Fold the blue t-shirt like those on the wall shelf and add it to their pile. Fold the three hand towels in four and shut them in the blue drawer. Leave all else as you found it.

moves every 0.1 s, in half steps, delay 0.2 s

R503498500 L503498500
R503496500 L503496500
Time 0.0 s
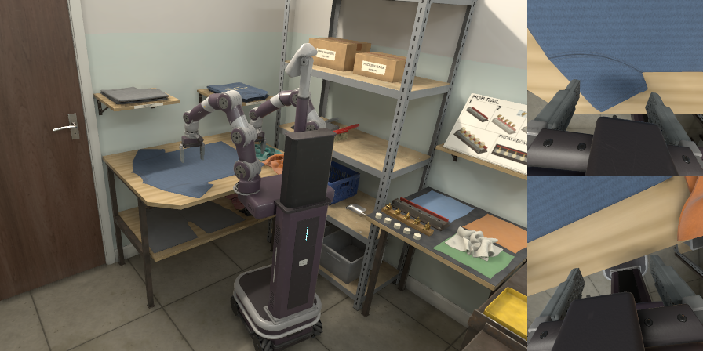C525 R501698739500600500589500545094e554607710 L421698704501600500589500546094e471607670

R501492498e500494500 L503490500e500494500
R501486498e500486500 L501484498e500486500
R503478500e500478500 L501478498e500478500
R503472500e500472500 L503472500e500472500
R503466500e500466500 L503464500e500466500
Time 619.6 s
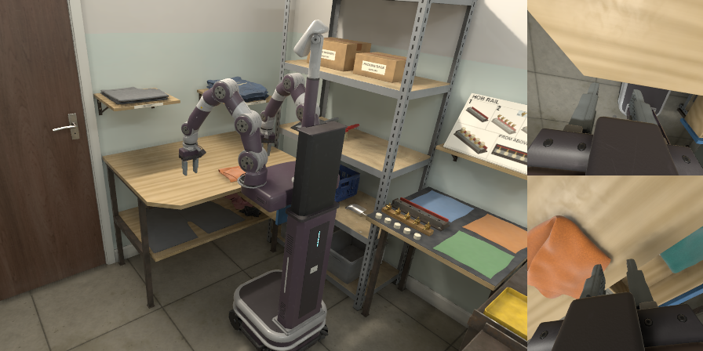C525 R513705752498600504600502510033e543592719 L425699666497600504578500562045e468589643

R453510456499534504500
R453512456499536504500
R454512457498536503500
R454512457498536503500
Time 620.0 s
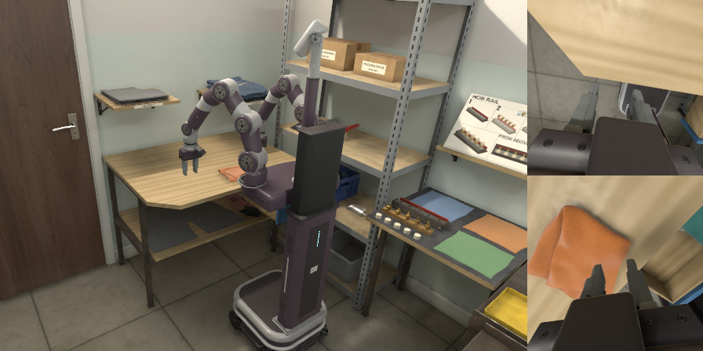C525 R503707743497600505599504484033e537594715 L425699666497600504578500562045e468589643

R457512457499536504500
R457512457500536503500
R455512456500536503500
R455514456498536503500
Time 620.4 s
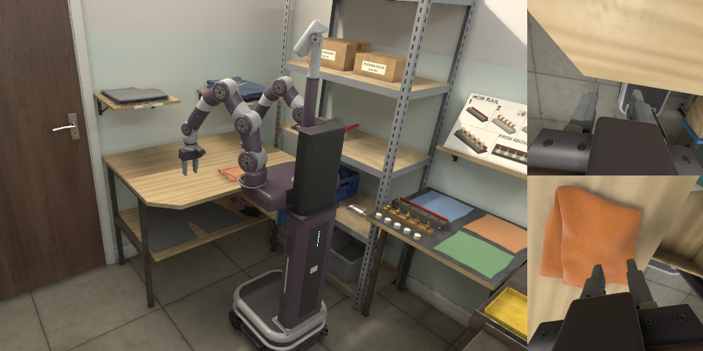C525 R493710735497600505591505459033e531597711 L424699666497600504578500562045e468589643

R454518457499534504500
R454522455499534504500
R455528453499534504500
R455530456499534504500
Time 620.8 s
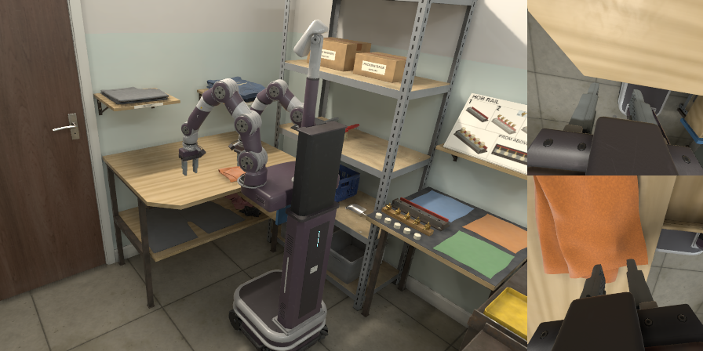C525 R483714725496600506577507437033e524601706 L424699666497600504578500562045e468589643

R464524464499528504500
R474516474499520504500
R488508486
hold
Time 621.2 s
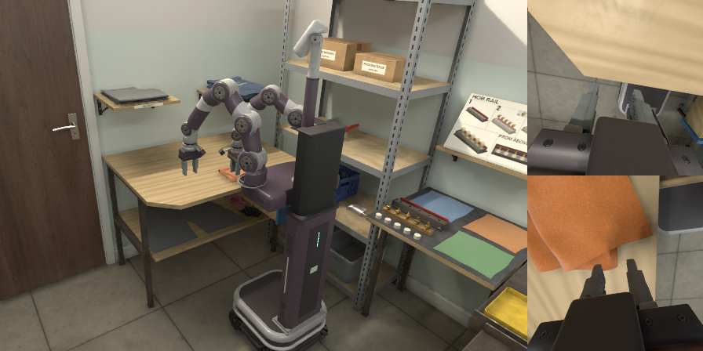C525 R475719718496600507563508422033e517606702 L424699666497600504578500562045e468589643

hold
hold
hold
R500520500502498501500
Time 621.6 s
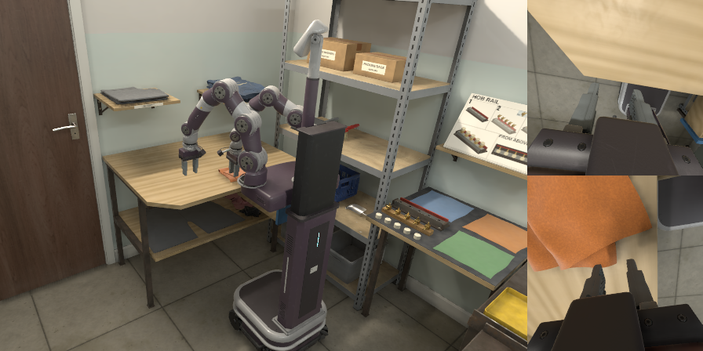C525 R474720717495600507562508422033e517606702 L424699666497600504578500562045e468589643

R500540500503496502500
R500544500503494502500
R500536500
R500530500
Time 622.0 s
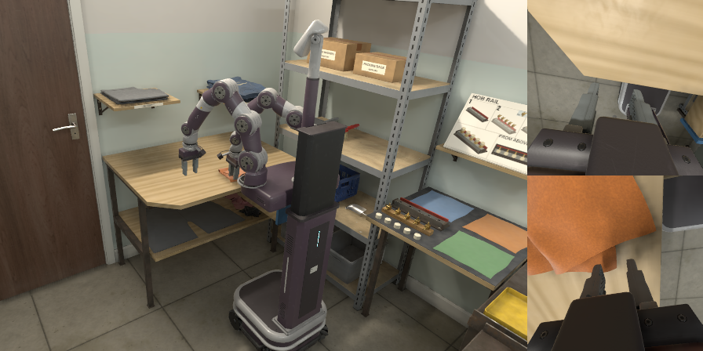C525 R474727717494600508564510424033e514611702 L424699666497600504578500562045e468589643

R503524500500500503495
R502512501
R500506503502500501496
R500504503502500501500
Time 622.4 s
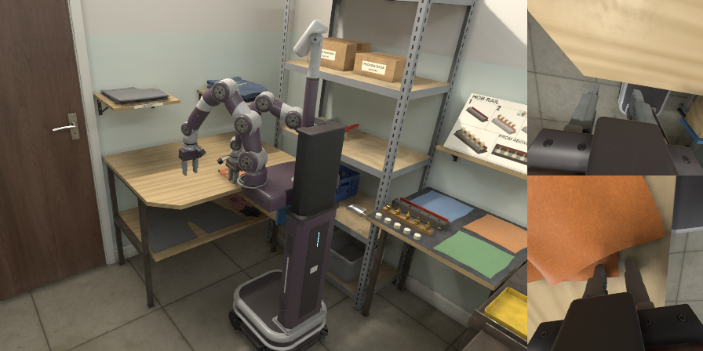C525 R473731717493599509564511424028e512614703 L424699666497600504578500562045e468589643

R500504503503500502496
R499504504503500502500
R499504504503500502494
R501504506505500503500
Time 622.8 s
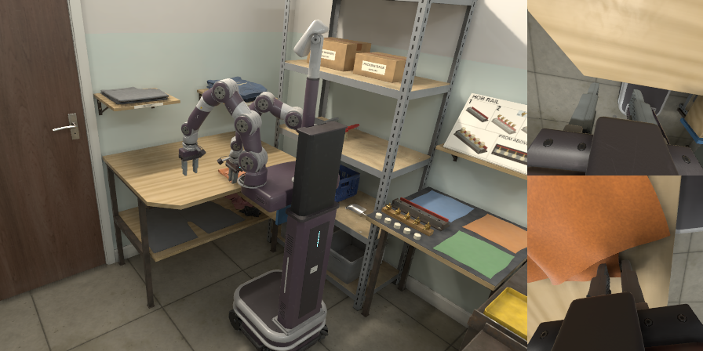C525 R473731718491599511564514424020e511614702 L424699666497600504578500562045e468589644

R501504506507500505495
R499504504505500506500e494500498 Le500502500
R499502502504500505496
R500502503
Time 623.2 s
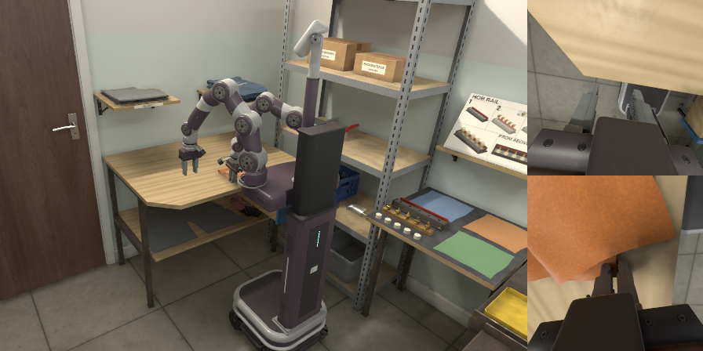C525 R472731719488598515563519425011e511614702 L425699666497600504578500562045e468589643

R499500504502500501500
R499498504
R500498503
R500496503498498499500
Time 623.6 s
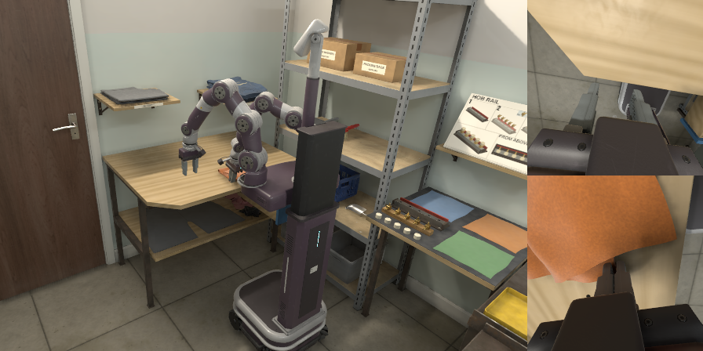C525 R472731719487598516563521425005e511614702 L424699666497600504578500562045e468589643

R503490502498498499495
R505478503495496494500
R507468505490496490500
R505462503485494490500
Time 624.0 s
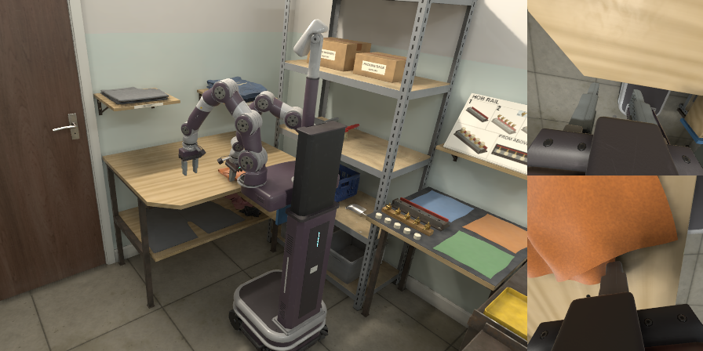C525 R472729720489598515565518426000e512612702 L424699666497600504578500562045e469589643

R503468502489494492500
R503482500
hold
hold
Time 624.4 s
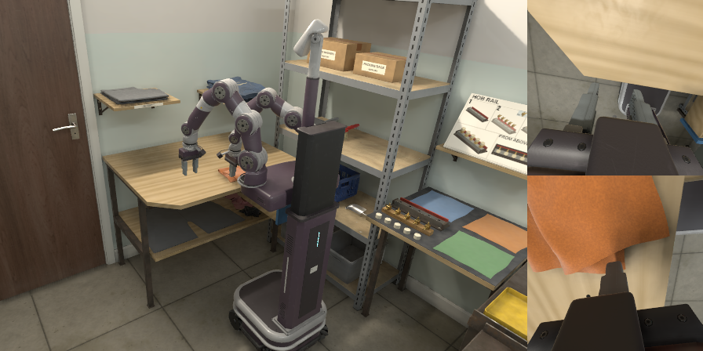C525 R472724721494600507568509427000e514609704 L424699666497600504578500562045e469589643

R502504497502502501512
R502510494502504501523
R503512492500504503500
R503512492500504503511
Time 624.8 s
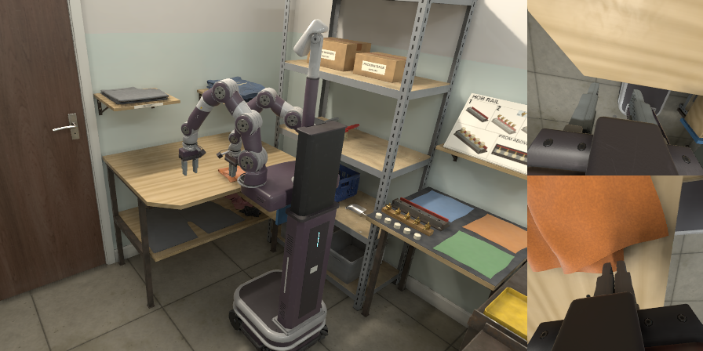C525 R472725720494600508567510426023e513610704 L424699666497600504578500562045e469589643

R503512492503504502500
R503514492503504502500
R503518495
R504520498
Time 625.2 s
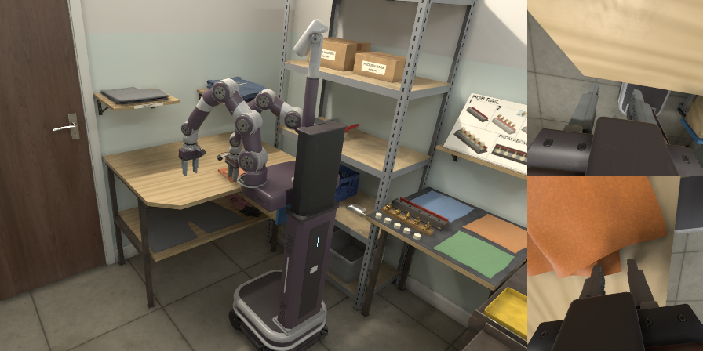C525 R472728719493599509565512425034e512611703 L424699666497600504578500562045e469589643

R502518501
R500514503502500501496
R500508503
R500504503502500501492
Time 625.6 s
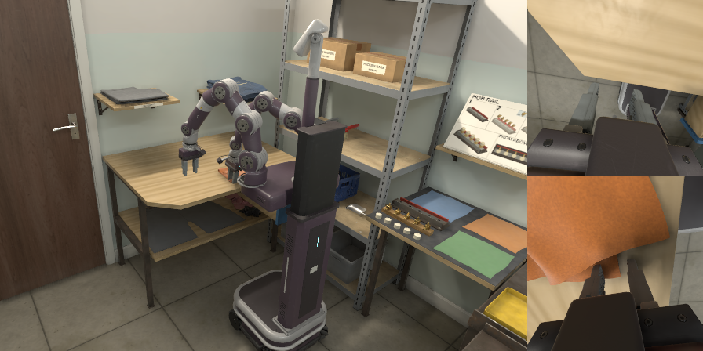C525 R472731719492599510564513425034e510614703 L424699666497600504578500562045e469589643

R499504504
R499504504500500503488
R499506504
R501506506502500501493
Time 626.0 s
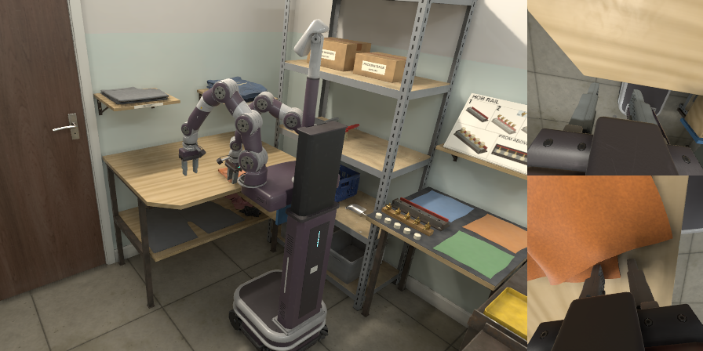C525 R472731719491599511564515425026e510614703 L425699666497600504578500562045e468589643

R502506504
R502506504500500500494
R501506506502500501500
R499506504502500501495
